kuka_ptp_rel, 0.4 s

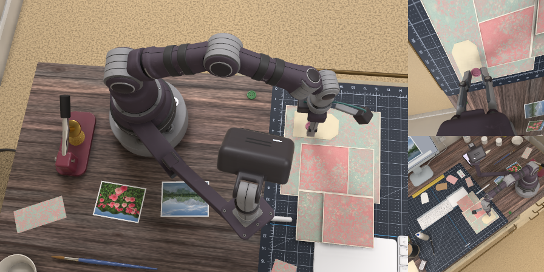R joints 41 63 -12 58 -20 58 16, 250 -247 53, -1 0 -100, -71 -71 1, 21. Camera -83 -444 1035, 14 31 -94, 78 -62 -9

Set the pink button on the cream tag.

PTP_REL {A1 0.06, A2 8.08, A3 1.87, A4 -9.20, A5 2.13, A6 1.27, A7 0.08}
GRIP(15.6)
